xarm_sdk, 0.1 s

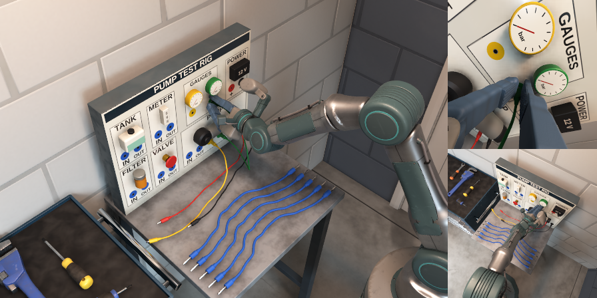R 782 81 1127, 99 -8 -12, 4 -67 74, 9. Base. Camera -77 804 2057, 53 -47 -71, -67 -75 0
arm.set_servo_cartesian([782.4, 81.1, 1127.4, 99.4, -41.4, 78.9])
arm.set_gripper_position(85)
base.move(0.0, 0.0, 0.0)

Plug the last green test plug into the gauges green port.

arm.set_servo_cartesian([782.2, 81.2, 1127.7, 99.3, -41.4, 79.0])
arm.set_gripper_position(227)
base.move(-0.1, -0.1, 0.0)
